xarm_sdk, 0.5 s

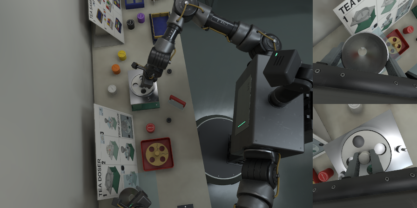R 592 -127 955, 37 2 -93, 6 -100 0, 24. L 520 429 1112, 37 -25 -90, -56 -83 0, 89. Camera 410 365 2114, 7 -32 -95, -98 -18 -2
right.set_servo_cartesian([591.9, -126.6, 954.7, 179.8, -21.6, 3.4])
right.set_gripper_position(188)
left.set_servo_cartesian([520.0, 429.3, 1112.0, 179.8, -26.3, -33.7])
left.set_gripper_position(685)

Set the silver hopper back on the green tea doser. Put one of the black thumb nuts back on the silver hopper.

right.set_servo_cartesian([587.2, -132.1, 1014.7, 176.0, -18.6, 15.1])
right.set_gripper_position(311)
left.set_servo_cartesian([545.0, 304.5, 1112.7, 179.8, -26.1, -33.9])
left.set_gripper_position(571)
